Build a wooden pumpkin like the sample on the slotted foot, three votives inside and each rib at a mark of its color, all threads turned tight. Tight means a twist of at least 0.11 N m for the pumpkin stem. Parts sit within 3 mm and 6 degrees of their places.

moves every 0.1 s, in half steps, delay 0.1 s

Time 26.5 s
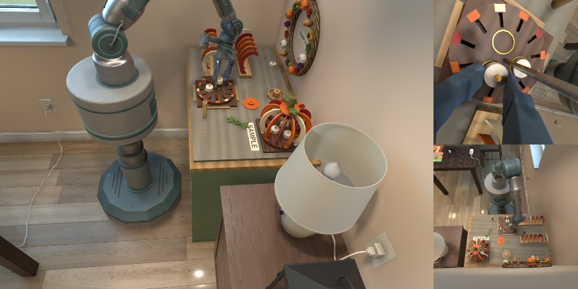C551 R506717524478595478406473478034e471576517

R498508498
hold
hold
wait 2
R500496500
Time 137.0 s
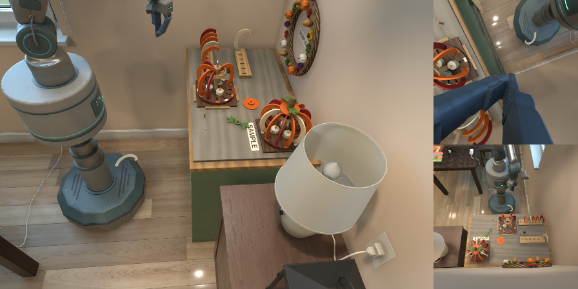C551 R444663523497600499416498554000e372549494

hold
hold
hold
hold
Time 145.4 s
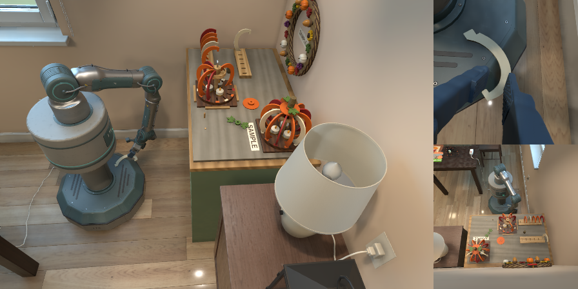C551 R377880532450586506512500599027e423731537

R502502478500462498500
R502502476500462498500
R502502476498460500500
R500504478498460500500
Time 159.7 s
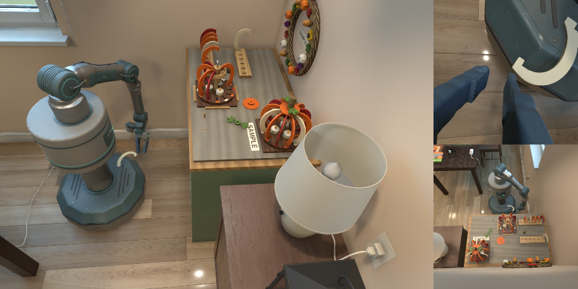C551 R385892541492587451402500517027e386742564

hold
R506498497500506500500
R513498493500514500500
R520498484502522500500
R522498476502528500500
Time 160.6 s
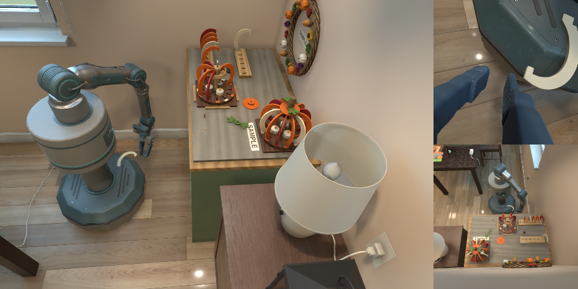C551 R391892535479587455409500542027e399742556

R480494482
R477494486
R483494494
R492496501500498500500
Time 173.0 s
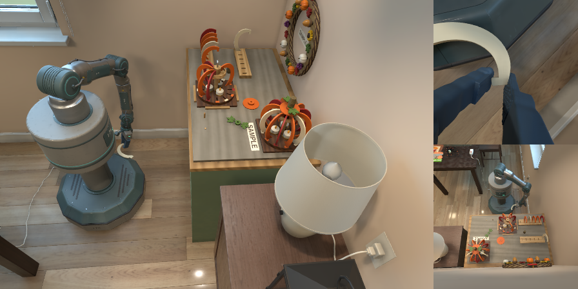C551 R355895559475596484445500583020e372739572

R500492498
R500490498
R500488498
R500486498
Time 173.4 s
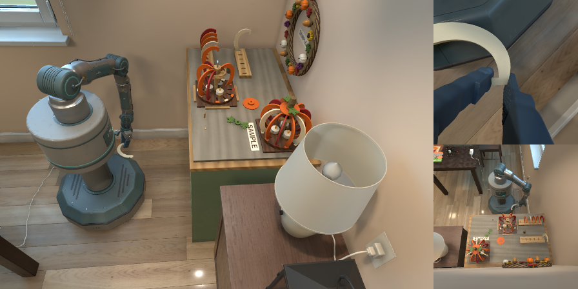C551 R355894559475596484445500583020e372738572

R498486498
hold
hold
R500496498
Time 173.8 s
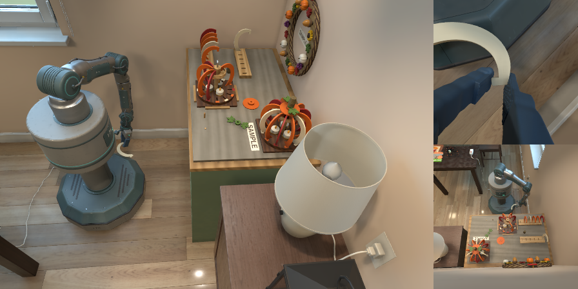C551 R355892559475596484445500583020e372736573

hold
hold
hold
R498498498
R498498496
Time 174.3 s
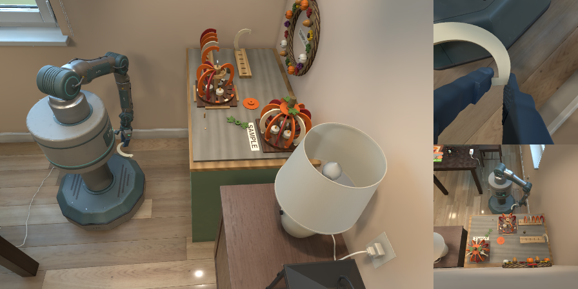C551 R355892559475596484445500583020e373736573

hold
hold
hold
R500494498
R500488498e498490502
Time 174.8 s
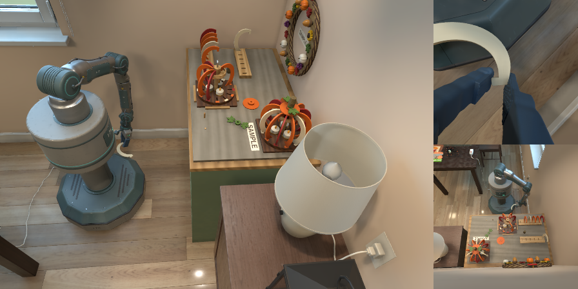C551 R355892559475596484445500583020e373736573

R500478500e498480500
R498466500e498470500
R498456498e498460500
R498450498e498452502
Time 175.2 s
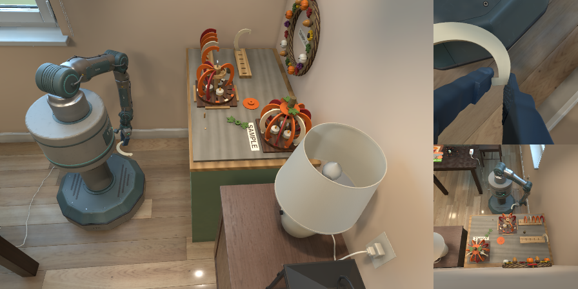C551 R355888559475596484445500583020e373731573

R500444500e500448504
R500450498e500454502
R500456498500500500491e500458500
R498456496500500500491e498460500
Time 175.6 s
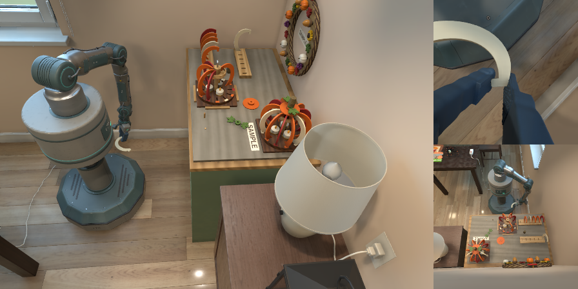C551 R355877559476596484445500583018e373721574

R498458498500500500491e498460500
R498458498e498460500
R500458498e500462500
R500458498e500462500
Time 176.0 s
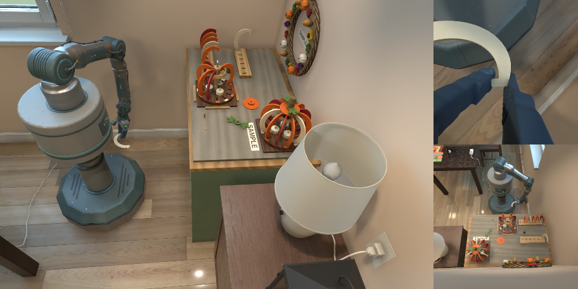C551 R355868559475596484445500583018e373712574

R500460498e498464500
R498462498e498464500
R498462498e498464500
R498462498e498464500
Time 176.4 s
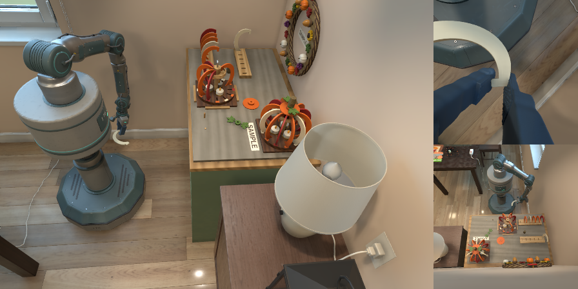C551 R355860559475596484445500583018e373704574

R500460498e500462500
R500460498e500464500
R500460498e500464500
R498462496e498464500
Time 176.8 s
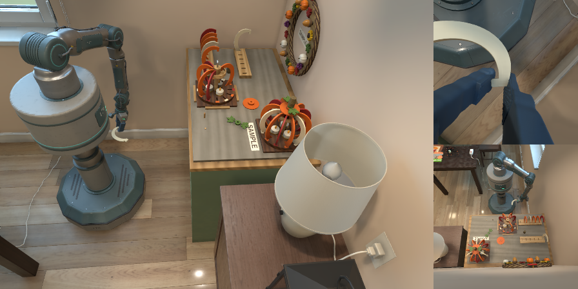C551 R355852559475596484445500583018e373696574

R498462496e498464500
R498462498e498466500
R500462498e498464500
R500464498e498466498
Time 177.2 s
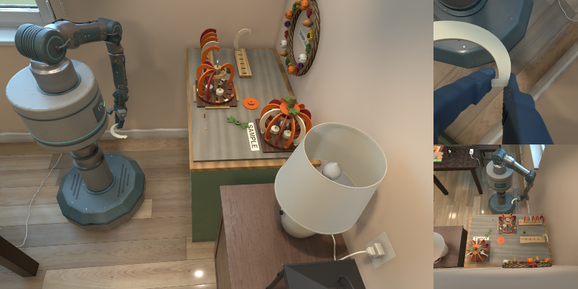C551 R355844559475596484445500583018e373688574

R498470498e498472496
R498480498e498482496
hold
hold
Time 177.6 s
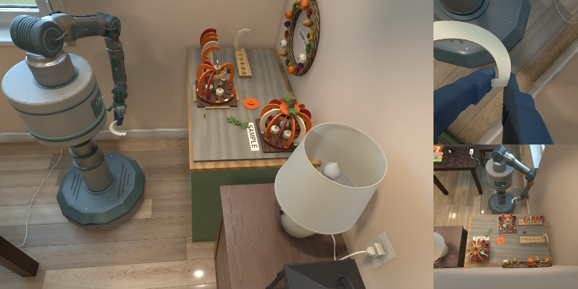C551 R355839559475596484445500583018e372682573

hold
hold
hold
R500490500
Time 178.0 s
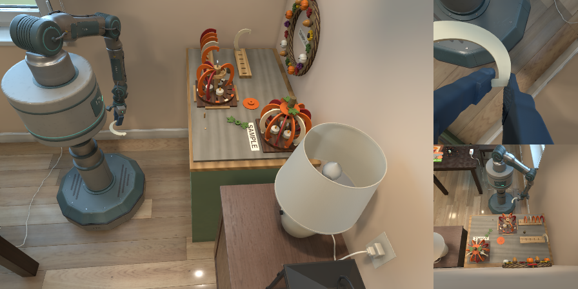C551 R355839559475596484445500583018e373683573

R502484504500502502500
R505472508500506504500
R507460509500508504500
R509444513501510506500
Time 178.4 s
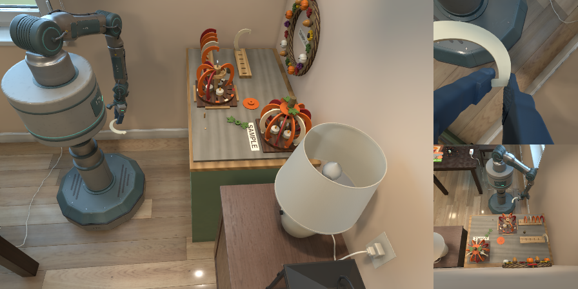C551 R356835560473595485447499585018e374680574

R512430515501514508500
R516414517501516510500
R518402518501518514500
R518392520502520516500
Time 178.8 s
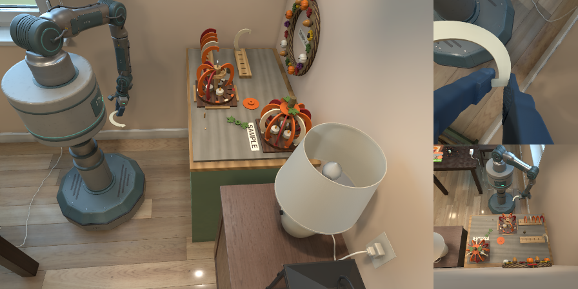C551 R359819564466594489456495590018e382667575

R520384520502522516500
R520382522504524518500
R521382524506526518500
R523384528508526519500
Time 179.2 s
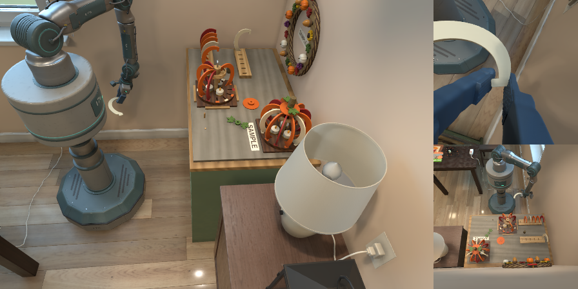C551 R364795570454589499474488596018e393645571

R525384530510526519500
R529384531512526519500
R532386535514526519500
R534388537516526518500
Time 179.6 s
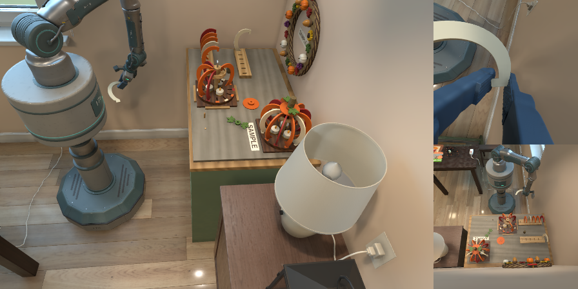C551 R370770577445582516495478597018e402625563

R538388536518526518500
R542388536520524516500
R546388536522524516500
R548390533524522516500
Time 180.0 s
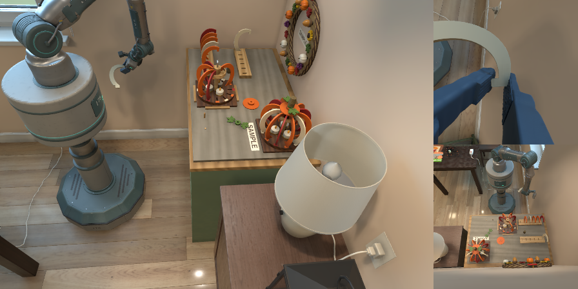C551 R379747585441572537516466593018e408609552

R549390531523522514500
R551388529525520512500
R553388527525518512500
R557390522525518510500
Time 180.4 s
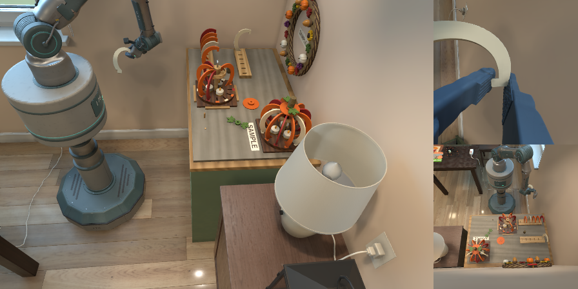C551 R390723591442558557534453582018e410595540

R558390518527518507500
R560390512527516507500
R561390510529514505500
R567394507528512503500
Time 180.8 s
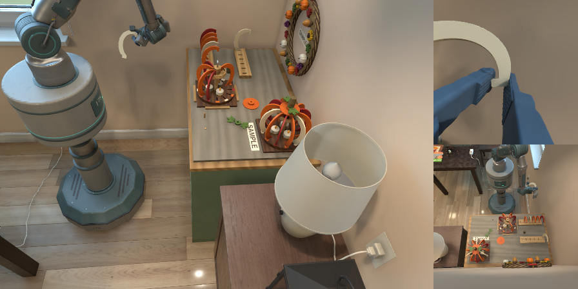C551 R403700595448543574546442567018e410585529

R571396503528512503500
R576398498530510501500
R578402496530510499500
R584408492530508497500
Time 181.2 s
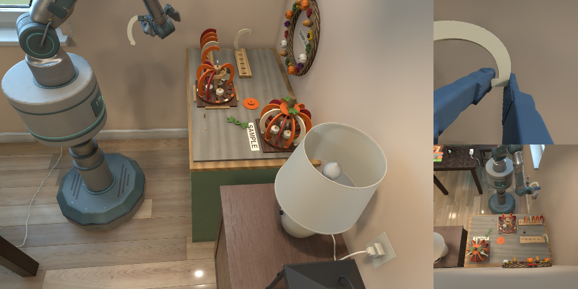C551 R419679596454527585551430550018e410579520

R589416487530508495500
R596424480527508493500
R600432476527506491500
R601440470527506489500
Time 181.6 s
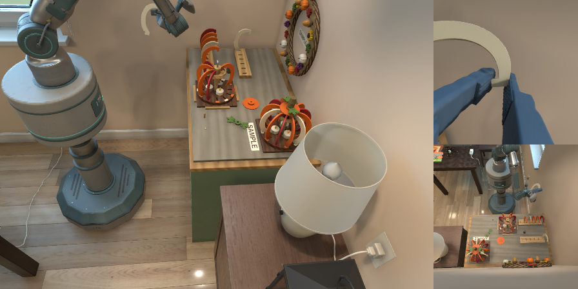C551 R439662593460511591550419532018e413578513

R601446466527506487500
R596454460525504485500
R588462457521504486500
R576470458519504488500
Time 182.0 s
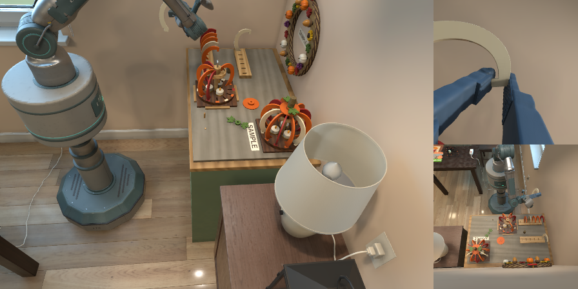C551 R461652585463498593542411515018e420584507

R562474462515502490500
R549480467513502493500
R535486472509502493500
R522490480506502495500
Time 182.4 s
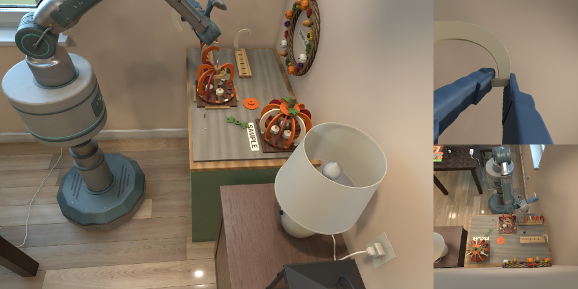C551 R474647578463491593536407505018e426591502

R511492487504500496500
R503496494
hold
hold
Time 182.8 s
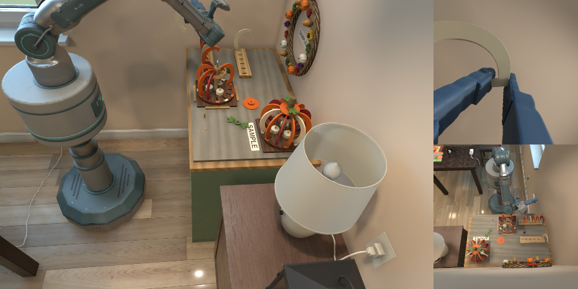C551 R477646576463490592533406503018e428593500

hold
hold
hold
R496496498
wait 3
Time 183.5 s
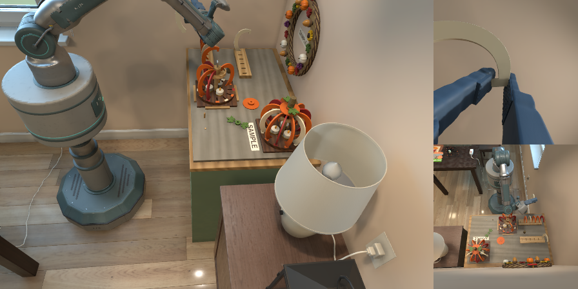C551 R476646576463490592534406503018e428593500

B503500500
B511500500
B522500500
B533500500
